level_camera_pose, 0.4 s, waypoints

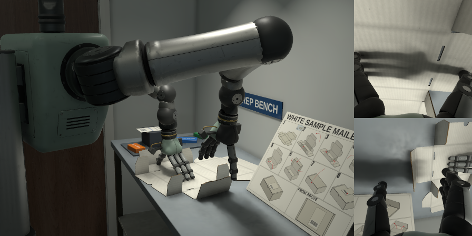R 136 390 1128, -11 98 18, -54 -21 82, 121, tips 0 -70 148, 23 69 148, 0 69 148, -23 69 148. L -17 512 1370, 8 100 4, -55 1 83, 126, tips 0 102 126, 23 -102 128, 0 -103 128, -23 -103 129. Base. Camera 1391, 0 21 98, 100 0 0
R534598532489598518446479582121t500500500i500500500m500500500r500500500 L496628592508600504445501583126t500500500i500500500m500500500r500500500 B500500500

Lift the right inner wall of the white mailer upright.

R534599531485596523447473581122t500499498i500498499m500498499r500498499 L495632593506600507445498583126t500488508i500521514m500500501
